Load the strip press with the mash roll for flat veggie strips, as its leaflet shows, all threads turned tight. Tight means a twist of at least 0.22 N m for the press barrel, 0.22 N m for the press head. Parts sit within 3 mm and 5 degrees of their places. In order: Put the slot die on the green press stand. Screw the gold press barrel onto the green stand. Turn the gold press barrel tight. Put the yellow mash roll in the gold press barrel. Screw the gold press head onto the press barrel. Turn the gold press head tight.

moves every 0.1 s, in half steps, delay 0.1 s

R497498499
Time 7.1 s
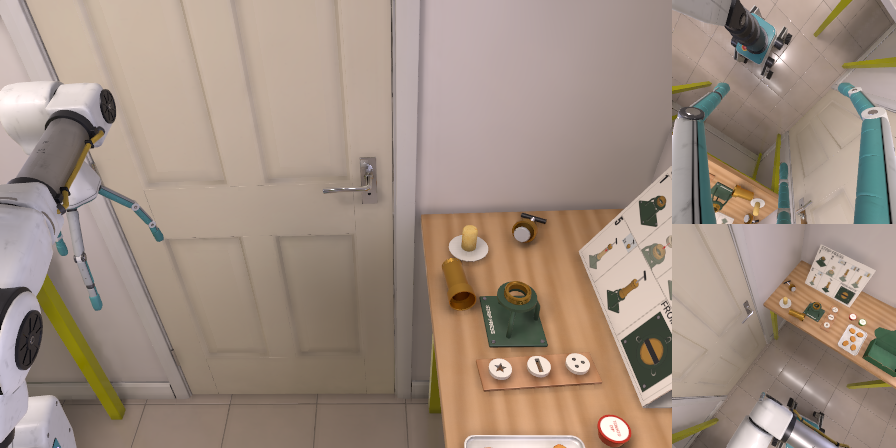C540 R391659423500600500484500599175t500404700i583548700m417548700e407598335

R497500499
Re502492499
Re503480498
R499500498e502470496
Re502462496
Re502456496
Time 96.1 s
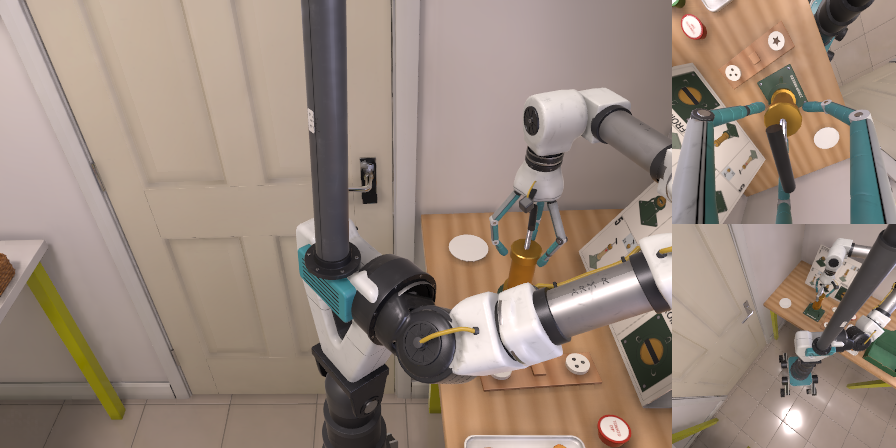C540 R578690450500600500450500587067t500459699i534520699m466520700e605611365

R497498499500492500500
R498498501500454500500
R498498501500408500500
R498500501500374500500e523536502
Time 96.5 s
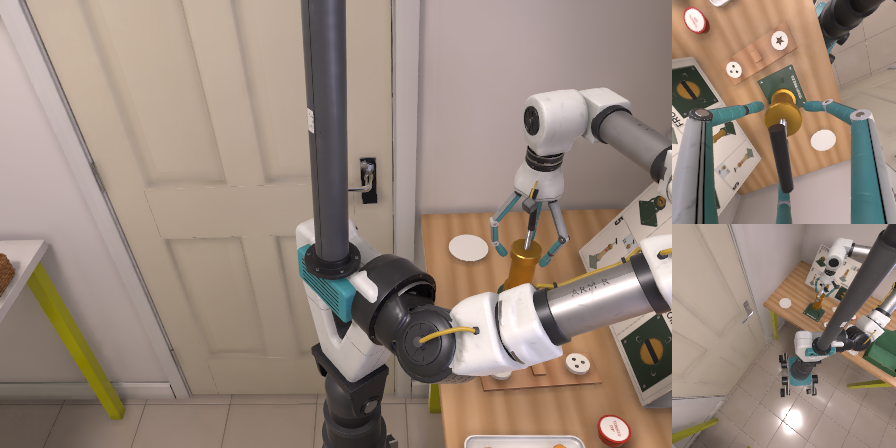C540 R578690450500600500440500580070t500458699i535520699m464521700e605611365

R497498499499358498500
R496498500501352497500
R496498500501348497500
R497498502500348500500e524542504
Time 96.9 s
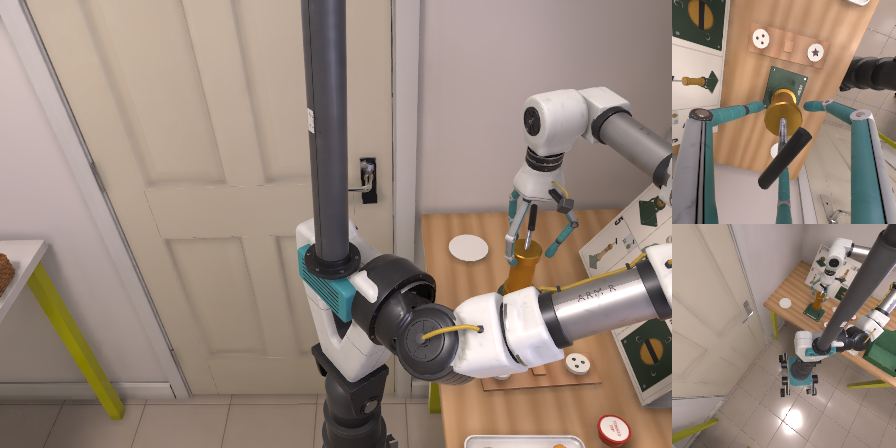C540 R578690450500600500401500517070t500458699i535520699m464521700e609617366

R498498501499348498500
R497498499499348498500
R496498500499348498500e519538504
R497498499500348500500
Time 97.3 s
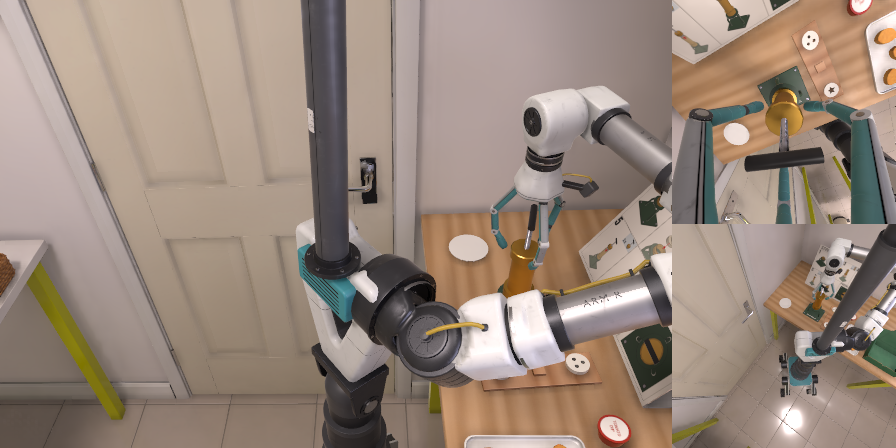C540 R579690450500600500421500438070t500458699i535520699m464521700e612623368

R497498502500348500500
R496498500500346500500e516538506
R496498500499346498500
R497498499499348498500
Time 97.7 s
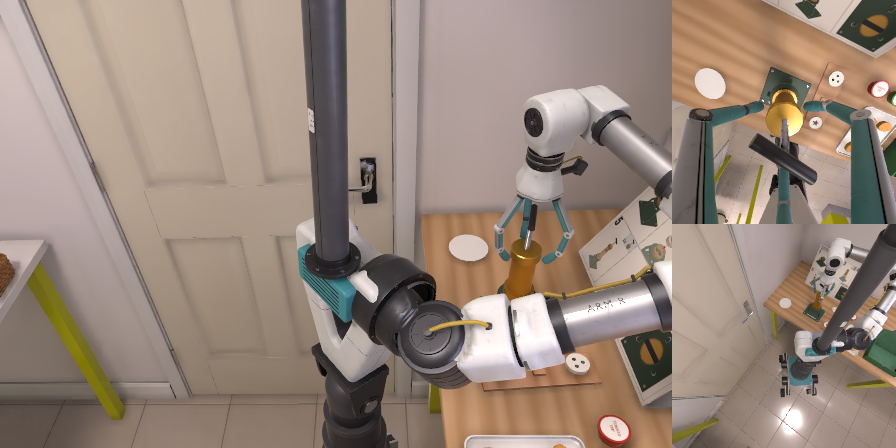C540 R579690450500600500493500400070t500458699i535520699m464521700e615629370

R496498500499348498500e513534506
R498498501500348500500
R498498501500348500500
R496498500500348500500
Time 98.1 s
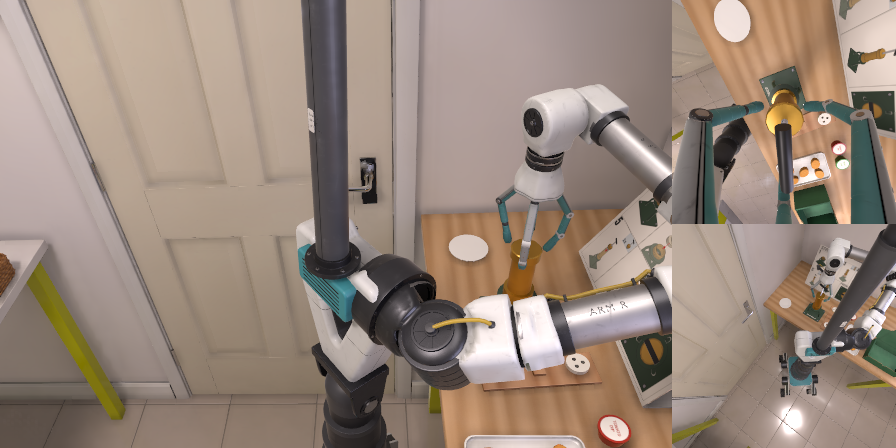C540 R579690450500600500569500428070t500458699i535520699m464521700e617634372

R496498500500348500500e510534508
R496498500499348498500e509528503
R496498500499346498500e503510498
R497498499499346498500e504512495
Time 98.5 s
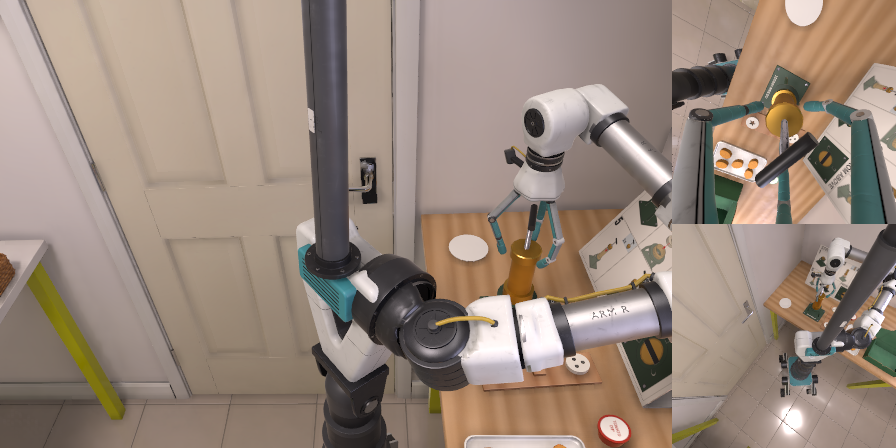C540 R579690450500600500600500503070t500458699i535520699m464521700e619639374

R498498501500348500500t500502500i498499500m502499500e500504496
R497498502500348500500t500505500i496498500m504497500e501506494
R497498502500356500500e500498488
R496498500500394500500t500504500i496498500m504498500
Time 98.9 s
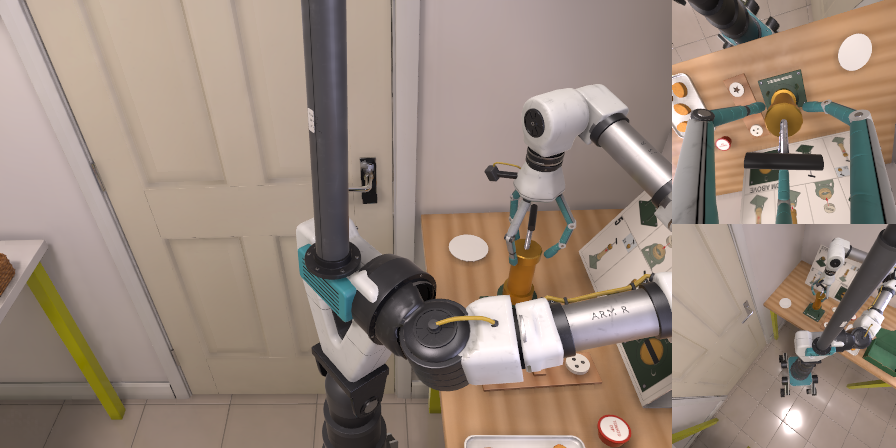C540 R579690450500600500565500576063t500462699i533519699m467519700e619640375

R497498499500438500500t500504500i496498500m505498500
R497498499t500504500i496498500m505498500
Rt500504500i496498500m501500500
Rt500499500i496498500
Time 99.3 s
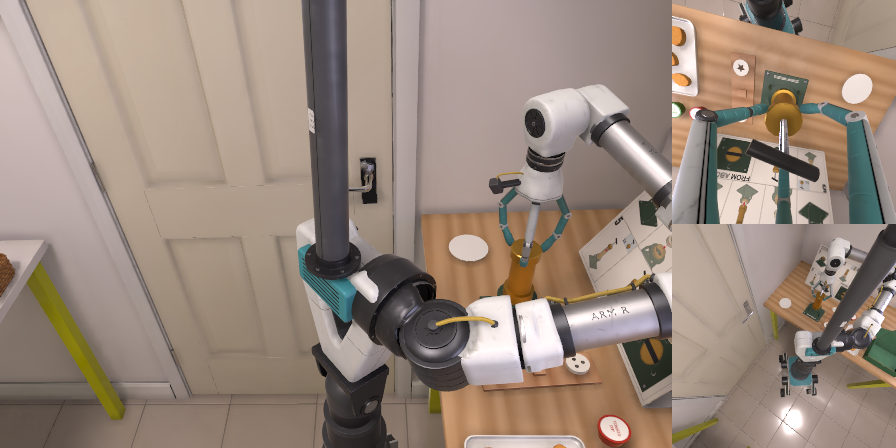C540 R579690450500600500534500594055t500466699i529517699m470517700e619640374

Rt500509498i489493497m513493497
R497498502499508498500t500520495i477486493m527484492
R496498500499546498500t500529491i466480487m537479486e497486488
R496498500500590500500t500528492
R496498500500626500500m534478486e490470478
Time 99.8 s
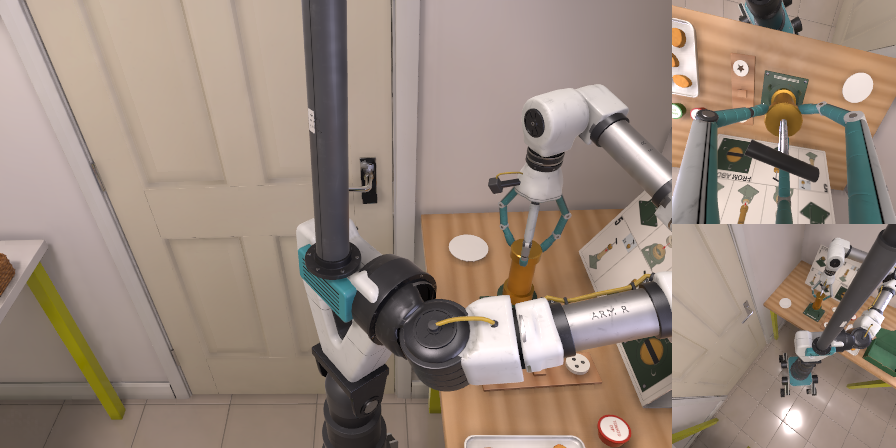C540 R579690450500600500539500592051t500468698i527515699m473517699e619639374

R496498500500642500500m534477487
R496496500500648500500
R496498500500650500500e490474480
R496498500500650500500i466482487m533476486
